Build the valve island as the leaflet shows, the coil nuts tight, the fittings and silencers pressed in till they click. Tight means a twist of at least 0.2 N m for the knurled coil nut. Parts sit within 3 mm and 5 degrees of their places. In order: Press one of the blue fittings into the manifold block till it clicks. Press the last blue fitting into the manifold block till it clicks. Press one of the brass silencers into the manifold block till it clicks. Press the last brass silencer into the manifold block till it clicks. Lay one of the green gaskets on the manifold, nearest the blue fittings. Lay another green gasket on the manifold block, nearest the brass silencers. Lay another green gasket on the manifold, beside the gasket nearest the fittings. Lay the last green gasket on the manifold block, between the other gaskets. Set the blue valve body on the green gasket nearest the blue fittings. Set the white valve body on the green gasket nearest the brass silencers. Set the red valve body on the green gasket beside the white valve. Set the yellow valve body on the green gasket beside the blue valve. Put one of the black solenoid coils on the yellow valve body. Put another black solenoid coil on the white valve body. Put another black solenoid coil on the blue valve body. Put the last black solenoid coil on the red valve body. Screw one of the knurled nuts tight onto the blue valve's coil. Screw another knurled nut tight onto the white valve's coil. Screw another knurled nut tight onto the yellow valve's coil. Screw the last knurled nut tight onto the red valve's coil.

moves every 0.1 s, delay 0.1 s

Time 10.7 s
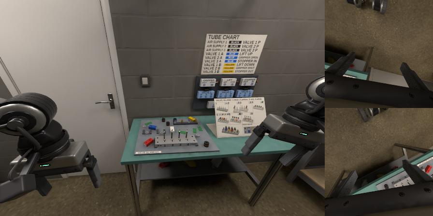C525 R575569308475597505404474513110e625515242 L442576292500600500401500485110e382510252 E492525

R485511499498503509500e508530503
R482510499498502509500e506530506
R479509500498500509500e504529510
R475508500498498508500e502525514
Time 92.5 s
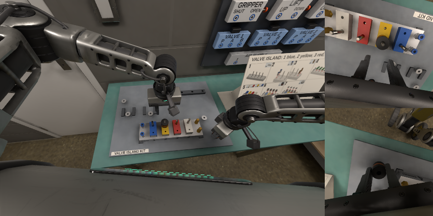C557 R558613292500600500416500446031e620529269 L500601316500600500400500491041e431527312 E504557

R462456513500518500500e478480533 L493507562
R451460518499523500500 L493512560
R446468519499525500500 L494517557
R452480516500522500500 L495519546
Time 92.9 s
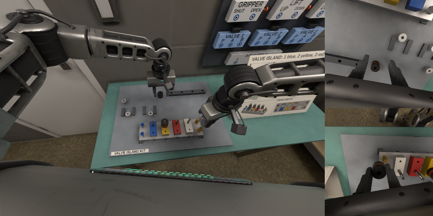C557 R539596298501600500403500475031e607522286 L498606342500600499400500491047e435531313 E504557

R465492512501516501500 L497519530
R479499507500510501500 L499515515
R491503503 L501509505
R498503501
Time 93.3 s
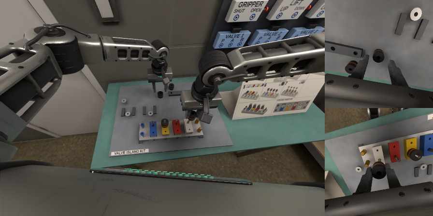C557 R528594302500600499400500491031e598521293 L497612350500600499400500491047e439535313 E504557

R500502500 L500501500
R501501500
hold
hold
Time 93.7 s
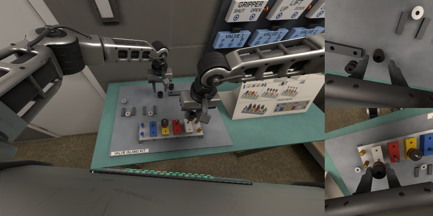C557 R528595302500600500400500491031e597522293 L497612351500600500400500491047e439536313 E504557

R500500500
hold
L500501500
R500502500501501500500 L500503500
R500504500 L500507500
R500505500 L500512500
R500507500 L501515500
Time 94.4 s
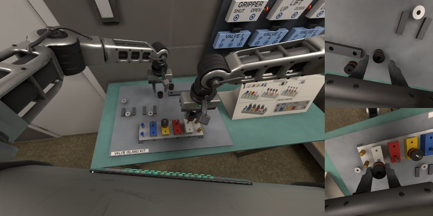C557 R528596302500600500400500492031e597523293 L497614351500600500400500491047e439536313 E504557

R500510500 L501516500
R500514500 L500514500
R500516500 L499509500
R499516500
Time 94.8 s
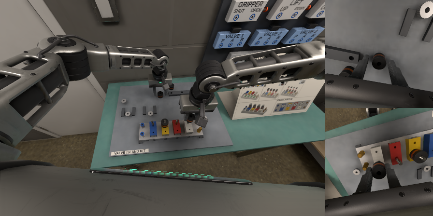C557 R528601302500600500400500492031e597525294 L497620350500600500400500491047e441540312 E504557

R500514500 L500501500
R500510500 L500501500500500500460
R500506500 L500500500500500500460
R500503500 L500500500500500500461
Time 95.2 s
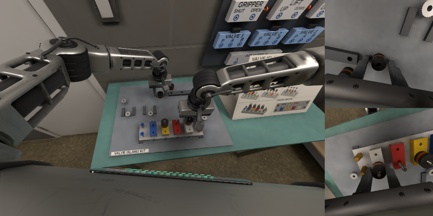C557 R528607302500600500400500492031e596529294 L497621351500600500400500491031e441541312 E504557

hold
hold
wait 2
R500501500500500500510 L500496500
R500499500 L499490499
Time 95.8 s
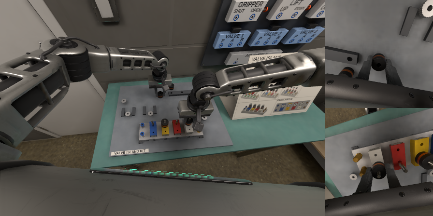C557 R528608302500600500400500492041e596529294 L497621351500600500400500491031e441541312 E504557

R500492500e501493500 L494480496500499500500
R500485500e501488500 L487471491500497500500
R500484501 L475466481500493500500
R499487504 L466465472500490500500
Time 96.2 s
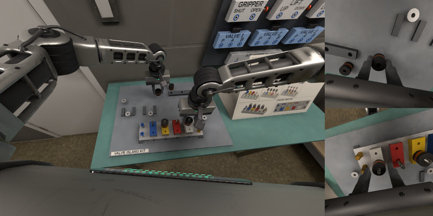C557 R528603302500600500400500492041e596527294 L493612348500600500401500488031e435536312 E504557

R496493516 L465466465499489500500e453473489
R493497530500500500507 L471467460499488500500
R490500545501500500500 L480475457499487501500
R487501556503500500500 L489483455499487501500
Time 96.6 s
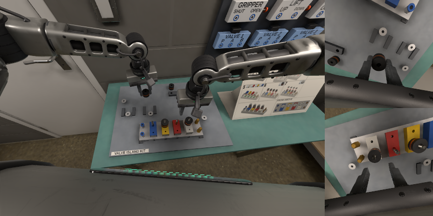C557 R526601312500600500400500492048e594525295 L479597332500600501404501471031e415525308 E504557

R486502562507500501500 L500492454499487500500
R486504564511500501500 L509498453499487500500
R486508564513500501500 L519501454499488500500
R486512563511500501500 L525502456500489500500
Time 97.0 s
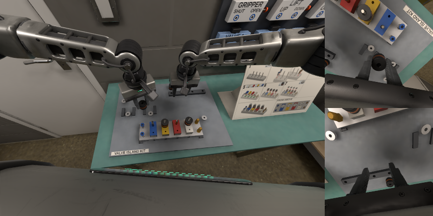C557 R520602339499599512400500492048e584527301 L480594312500600500412500453031e410522305 E504557

R487515560507500501500 L523503466500491500500e525500511
R488516553 L517502478499494500500
R491515538 L509501489
R495513522 L504501496
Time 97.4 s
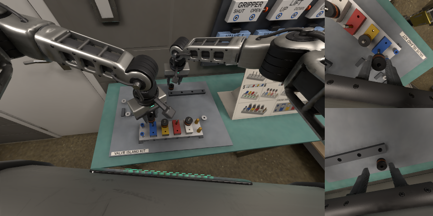C557 R514609363498598519400500492048e568534305 L489595299499600500418499443031e419522309 E504557

R498509511 L501501499
R499505504
hold
hold
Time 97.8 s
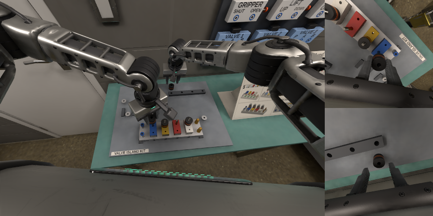C557 R513612367498598519400500492048e561537305 L489596298500600500418499443031e420523310 E504557

hold
R501502500 L500502501
R500504500 L500503501500499500500
R500510500500500499500 L500505500
R499515500 L500506500
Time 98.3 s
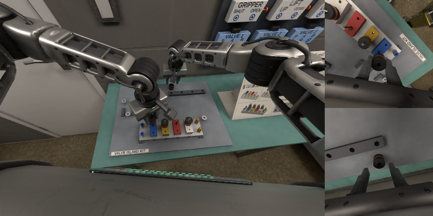C557 R513613367498598520400500492048e561539305 L489597298500600500418499442031e420524310 E504557

R499517500 L500509500
R499516500 L500511500
R499511500 L500514500
R500506500 L500516500
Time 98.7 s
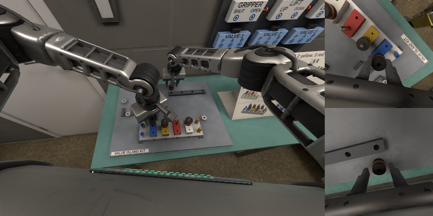C557 R513619367499598520400500492048e559542305 L489600298500600500418499442031e421526310 E504557

L500515500501500499500
R500500500500499500460 L500512500
R500500500500499500460 L500508500
R500500500500500500460 L500505500
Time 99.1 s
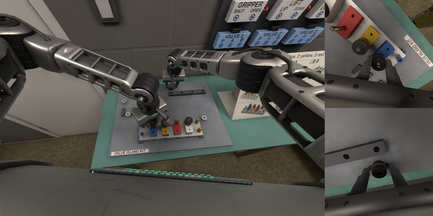C557 R513621367499598520400501491031e558543304 L489607299500600500418500442031e421530310 E504557

R500500500500501500490 L500503500
R500500500500500500490
R500500500500500500490
hold
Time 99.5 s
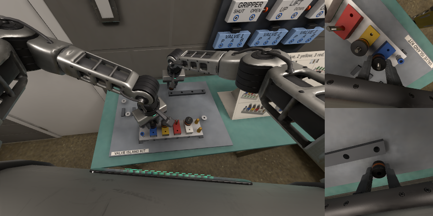C557 R513621367499598520400501492030e558543304 L489608299500600500418500442031e421530310 E504557

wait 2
R500495500 L500501500500500500510
R500489499 L500500500
R503477493 L500493500
R508467483 L500484500
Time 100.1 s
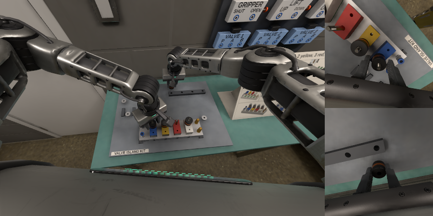C557 R513618366499598520400501492030e559541305 L489608298500600500418500442041e421530310 E504557

R512463470 L497479501500497500500
R515465458e546469492 L492478502500495501500
R515467447e545470489 L480483508500485500500
R513468438499500500500e539472486 L463493516500472500500
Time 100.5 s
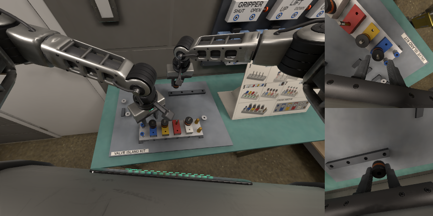C557 R519602352499598521400500492030e575530303 L487599299500600500422500437041e418526309 E504557

R507475434 L451502525500461500500
R501488432 L446508533500454500500e453501470
R494496434 L448514541500450500500
R488501436 L453518547500450500500
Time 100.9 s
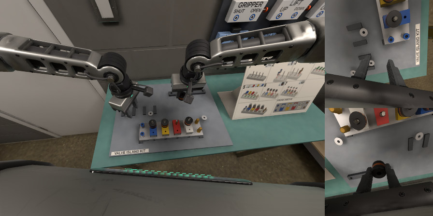C557 R520594320498598521400500492030e590520298 L463601314501600500483500401041e396526296 E504557

R487503446 L459521551500452500500
R488503460 L466521554500454500500
R492502477 L476520546500463501500
R496502490 L486518531500476501500
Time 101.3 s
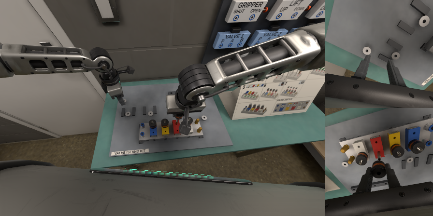C557 R515595302499598520400500492030e585521300 L447610336500600499548499412041e394531294 E504557

L494514517501488500500e507504506
R500501500 L499508507501496500500
L501503502
hold
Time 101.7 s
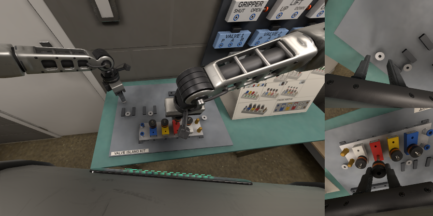C557 R515595301499598520400500492030e585522300 L446614340500600500558500418041e396531296 E504557

hold
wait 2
R500501499 L501501500
R500503499 L501504500
R500505499 L501510499
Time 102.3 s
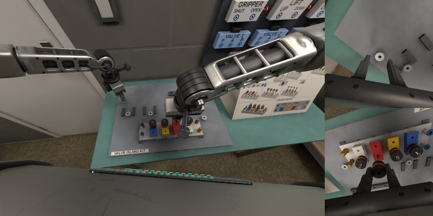C557 R515595301499598520400500492030e585522300 L446615340500600500557500418041e396532296 E504557

R500506500 L501514498
R500509500 L500516498
R500512500 L500516499
R500515500 L500512500
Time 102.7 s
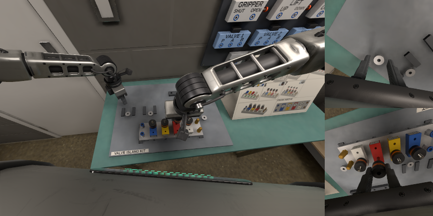C557 R515599301499598520400500492030e584524300 L446621340500600500557500418041e397534296 E504557

R500516500 L500506500
R500514500
R500511500 L500500500500500500460
R500509499
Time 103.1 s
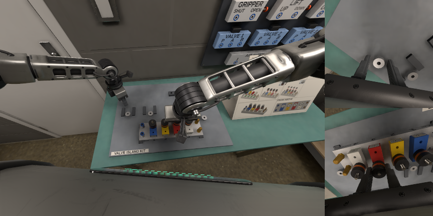C557 R515605301499598520400500492030e583528301 L446623340500600500557500418040e398536297 E504557

R500506500
R500502500
hold
hold
R500501500500500500511 L500496500
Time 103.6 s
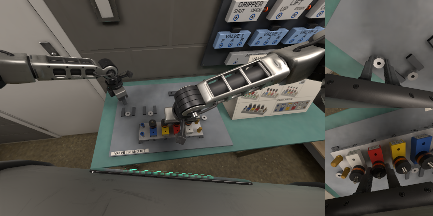C557 R515607301499598520400500492030e583529301 L446623340500600500557500418024e398536297 E504557

R500500500 L501491499500499500500
R500497500 L504481496500494500500
R500490500 L509472492500487500500
R501481500 L519467483500475500500
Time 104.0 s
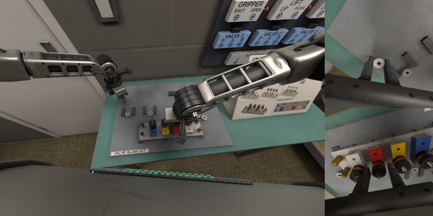C557 R515606301499598520400500492041e583529301 L447617338500600500563500422024e397534296 E504557

R502475501500501500500 L527465474500463500500
R509481503500504500500 L532466469500456500500e502486503
R516490506500506500500 L534468468499453499500e508487507
R526496510498510500500 L535475467499452500500e512492510
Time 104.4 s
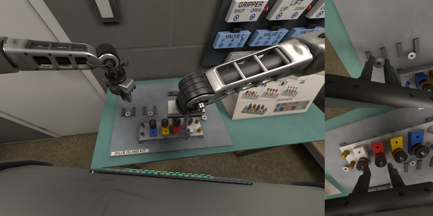C557 R518598302499598520400500495041e586524300 L460602327500600501595500468024e396528296 E504557

R535499512496514500500 L534483467499452500500e516496513
R541501513492517501500 L534492467499451500500e521500515
R543502513487518502500 L535498468500451499500e525503516
R543506514488517503500 L535501468500452499500e527505516
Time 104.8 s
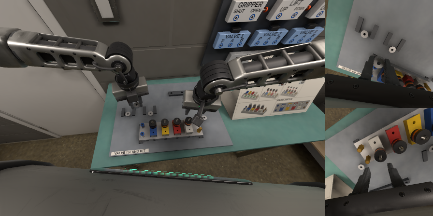C557 R533597307502599511402500517041e599523292 L475596313500600500592500539024e403526301 E504557

R541512514492516502500 L533502468499453500500e531508516
R534521511496514501500 L527502473499461500500e529506513
R524528509499510500500 L519502482500473500500
R514528506500506499500 L510502490500485499500
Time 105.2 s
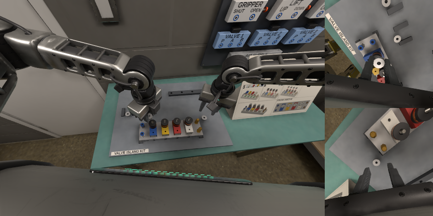C557 R550606313499600500408500540041e611527282 L488597300499600500549500587024e418529309 E504557

R506524502 L504502496500493499500
R501517500
R500509500501500500500
R500503500
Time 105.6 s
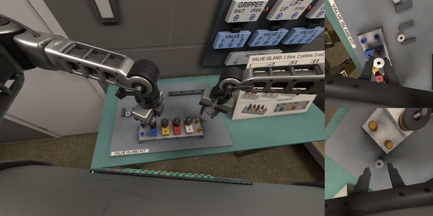C557 R552614314500600500409500542041e610531282 L489597298500600500544499590024e419530309 E504557

R500501500
hold
hold
R500501500 L500502500
R500504500e497498503 L500504500
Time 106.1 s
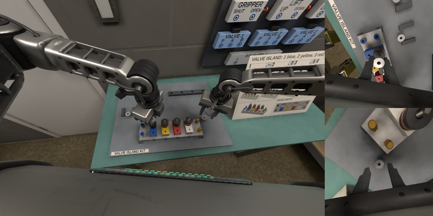C557 R552614314500600500409500542041e610531282 L489597299500600500544499590024e419530309 E504557

R500509500e497501503 L500505500
R499513501 L500505500
R500516500 L500506499499501500500
R500516500 L500506499
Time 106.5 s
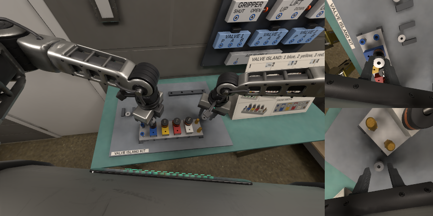C557 R552620314500600500409500542041e609533283 L489600298500600500544500590024e419531309 E504557

R500511500 L500506500500500500500
R500506500 L500505500
L500503500
R500501500
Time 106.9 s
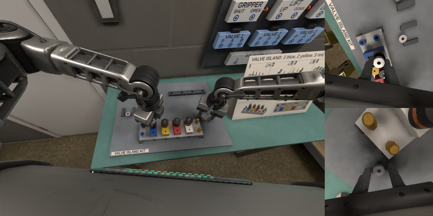C557 R552623314500600500409500542041e608534284 L489601299500600500544500590024e419532309 E504557

R500500500500500500460
R500500500
hold
hold
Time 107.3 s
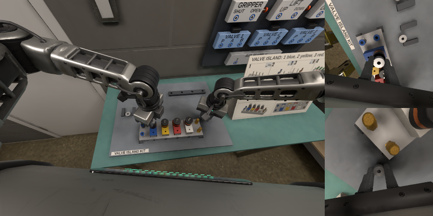C557 R552623314500600500409500542024e608535284 L489601299500600500544500590024e419532309 E504557

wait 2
L500504500500525500500
L500504500500550500500
L500504500500559500500e503494501
L500504500500560500500e504492502
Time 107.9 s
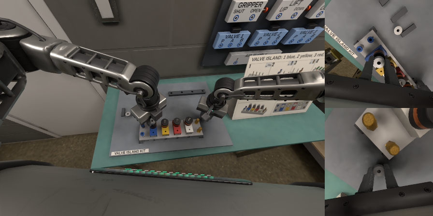C557 R552623314500600500409500542024e608535284 L489601299500600500580500560024e419531309 E504557

Re501499500 L500504500500560500500e503492501
L500504500500560500500e503494501
L500504500500560500500e503495501
L500504500500560500500e503496502
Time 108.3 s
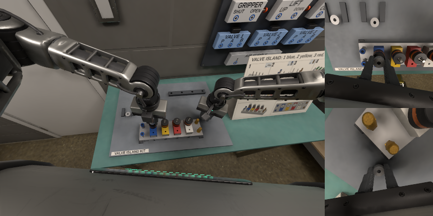C557 R552623314500600500409500542024e608534284 L489601299500600500597500475024e420527310 E504557

L500504500500560500500e501493501
L500504500500560500500e504493501
L500504500500560500500
L500504500500560500500
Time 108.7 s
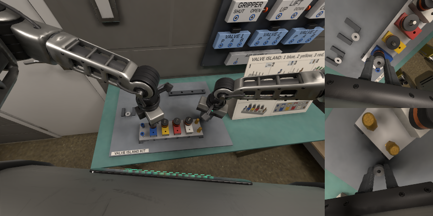C557 R552623314500600500409500542024e608534284 L489601299500600500541500409024e422524310 E504557

L500504500500560500500
L500504500500560500500e503495501
L500504500500560500500e502493501
L500504500500560500500e503495500
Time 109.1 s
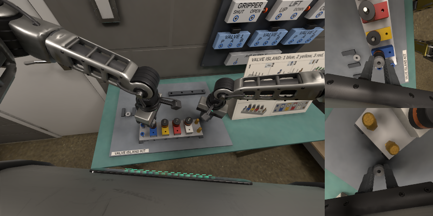C557 R552624314500600500409500542024e608535284 L489602299500600500444500417024e423521310 E504557

L500504500500560500500e504497500
L500504500500560500500e502495501
L500504500500560500500
L500504500500560500500
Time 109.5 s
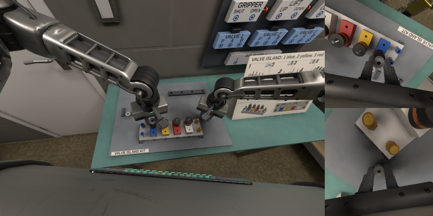C557 R552624314500600500409500542024e608535284 L489602299500600500400500492024e424519310 E504557

L500504500500560500500
L500504500500560500500
L500503500500560500500
L500503500500552500510e504495500
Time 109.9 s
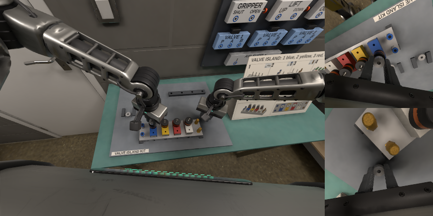C557 R552624314500600500409500542024e608534284 L489602299500600500431500573024e424517310 E504557

L500503500500510500500
L500503500500466500500
L500500500500445500500
L499499500500441500500
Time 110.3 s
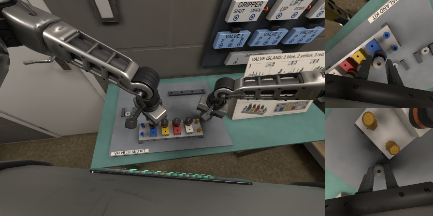C557 R552623314500600500409500542024e608534284 L489602298500600500414500551034e424517310 E504557

L499500500500441500500e498502500
L500500500500441500500
L501500500500440500500
L500500500500440500500
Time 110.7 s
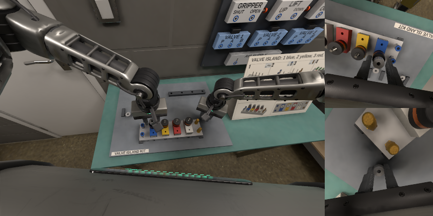C557 R552624314500600500409500542024e608534284 L489602298500600500406500465034e423520310 E504557

L500499500500441500500e498504500
L500499500500441500500
L500500500500441500500
L500500500500441500500e498505499
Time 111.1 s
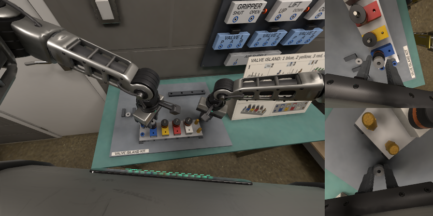C557 R552624314500600500409500542024e608535284 L489603298500600500458500409034e423522310 E504557

L500500500500441500500
L500500500500441500500
L500500500500440500500
L500500500500440500500e499505500
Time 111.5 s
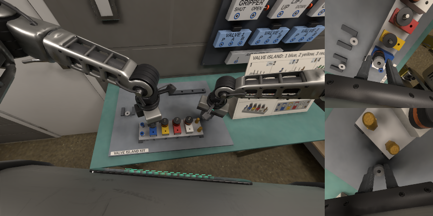C557 R552622314500600500409500542024e608533284 L489600298500600500545500411034e421522310 E504557

L500500500500441500500
L500500500500441500500
L500501500500441500500e498506500
L500500500500441500500
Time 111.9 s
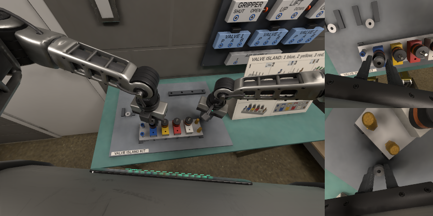C557 R552623314500600500409500542024e608534284 L489601298500600500598500480034e420527310 E504557

L500500500500441500500
L500500500500440500500
L500501500500440500500
L500500500500449500466e499505499
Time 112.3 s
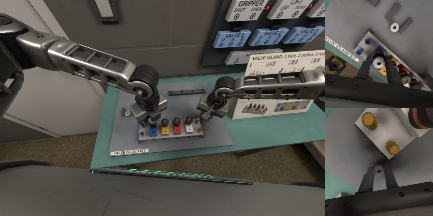C557 R552622314500600500409500542024e608534284 L489601298500600500577500564034e420529309 E504557

L500500500500491500500
L500500500500535500500
L500500500500555500500
L500500500500559500500e503489502
